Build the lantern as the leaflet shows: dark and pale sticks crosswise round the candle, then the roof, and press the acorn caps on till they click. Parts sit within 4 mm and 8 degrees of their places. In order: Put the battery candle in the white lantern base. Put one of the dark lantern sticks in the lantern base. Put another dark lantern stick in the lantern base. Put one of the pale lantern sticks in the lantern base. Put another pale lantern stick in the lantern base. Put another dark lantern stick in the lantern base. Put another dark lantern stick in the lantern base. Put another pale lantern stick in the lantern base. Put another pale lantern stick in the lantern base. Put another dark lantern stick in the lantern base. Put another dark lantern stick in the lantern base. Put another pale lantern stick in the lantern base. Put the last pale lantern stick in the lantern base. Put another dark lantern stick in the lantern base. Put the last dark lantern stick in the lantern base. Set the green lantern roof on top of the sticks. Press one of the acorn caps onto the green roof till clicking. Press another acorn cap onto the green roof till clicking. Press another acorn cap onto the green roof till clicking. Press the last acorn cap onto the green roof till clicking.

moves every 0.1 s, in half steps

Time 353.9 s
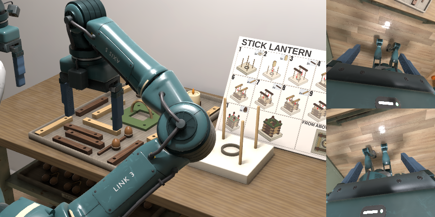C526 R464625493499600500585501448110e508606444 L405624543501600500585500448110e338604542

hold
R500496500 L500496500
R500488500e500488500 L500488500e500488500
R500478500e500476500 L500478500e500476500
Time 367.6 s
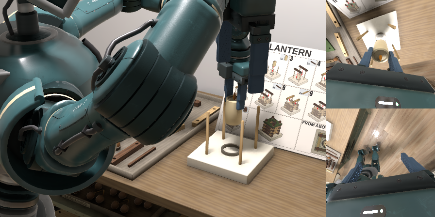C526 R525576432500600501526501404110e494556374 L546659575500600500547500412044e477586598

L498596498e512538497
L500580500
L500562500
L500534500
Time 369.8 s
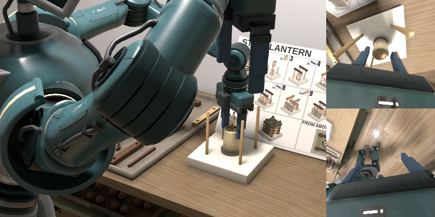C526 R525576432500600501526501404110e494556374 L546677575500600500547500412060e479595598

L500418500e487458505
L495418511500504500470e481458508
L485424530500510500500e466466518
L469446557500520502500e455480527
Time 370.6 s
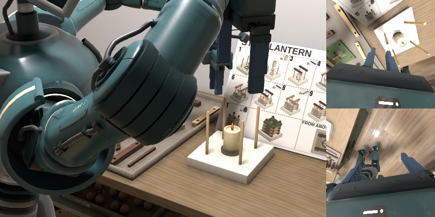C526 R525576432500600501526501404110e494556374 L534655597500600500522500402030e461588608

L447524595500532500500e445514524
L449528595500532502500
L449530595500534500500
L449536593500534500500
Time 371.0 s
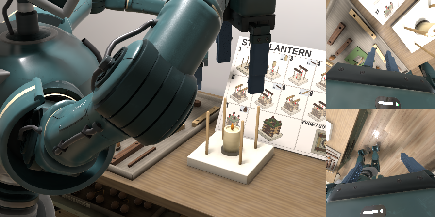C526 R525576432500600501526501404110e494556374 L523661617500600500497500400030e449592613

L449538593500534500500
L450542591500532500500
L452544589500532500500e483516504
L452548587502534500500e496514504
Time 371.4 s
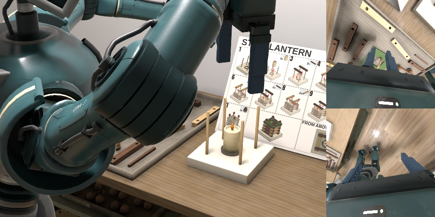C526 R525576432500600501526501404110e494556374 L512670637500600499473499404030e443597614

L454552587502534500500
L454556583500534500500
L455560581500534500500
L462556570500530500500
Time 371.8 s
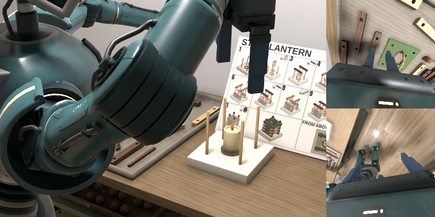C526 R525576432500600501526501404110e494556374 L502682655500600499450499413030e445602614

L472546553502524500500
L482530532502516500500
L492514515
hold
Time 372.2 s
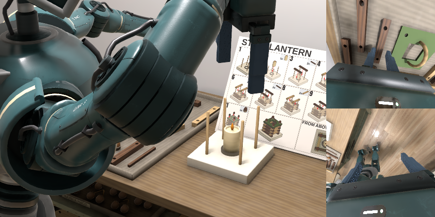C526 R525576432500600501526501404110e494556374 L498689664500600500440500420030e450608613

hold
hold
L500512500
L500526500500502500500
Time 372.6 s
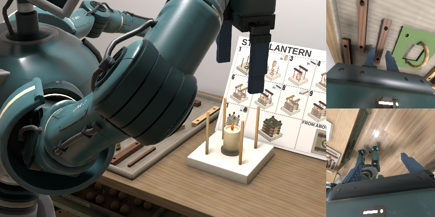C526 R525576432500600501526501404110e494556374 L498690664500600500440500420030e450609612

L502530500
L500524500
L500514500
hold
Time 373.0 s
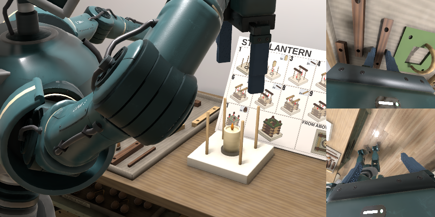C526 R525576432500600501526501404110e494556374 L498695664500600500439500420030e452612611

hold
L500500500500500500471
hold
hold
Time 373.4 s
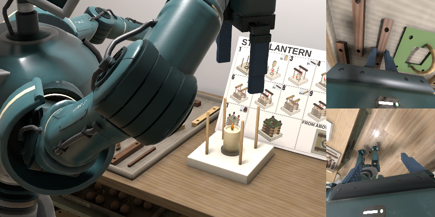C526 R525576432500600501526501404110e494556374 L498695664500600500439500420020e452612611

hold
hold
hold
L502474498
L505446492
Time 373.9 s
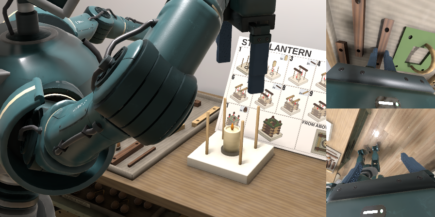C526 R525576432500600501526501404110e494556374 L498694663500600500439500420019e451611612

L515426475500498500500e466446514
L525420457e464444512
L534422443500498500500
L539426436
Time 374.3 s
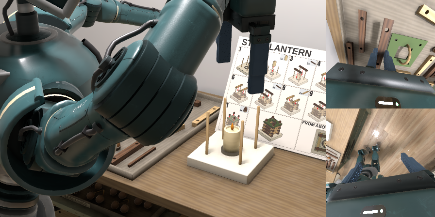C526 R525576432500600501526501404110e494556374 L503677655500600501440501420019e444600614

L542434430498498500500
L544440426498496500500
L547448423
L549452421500498500500e519478496
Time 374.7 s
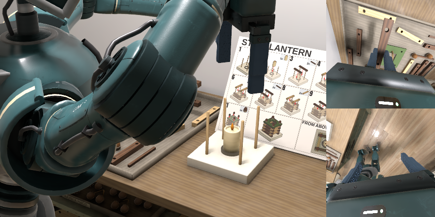C526 R525576432500600501526501404110e494556374 L512664640500600500442500419019e443595614

L552456417e527474493
L550462415500498500500e533478492
L552468413e540480488
L554470413498498500500
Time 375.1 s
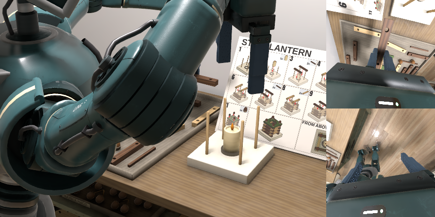C526 R525576432500600501526501404110e494556374 L523655621500600501443501418019e449590612

L552476411498496500500
L552482411
L554488411500498500500
L554494411500498500500e560486470
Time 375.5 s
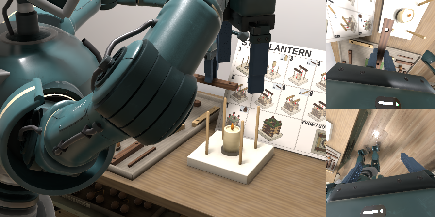C526 R525576432500600501526501404110e494556374 L535651602500600500445500417019e460588608

L552502411e562488467
L552510415500498500500e560496464
L542516430e550504469
R500500500 L530516451498498498500e535504478
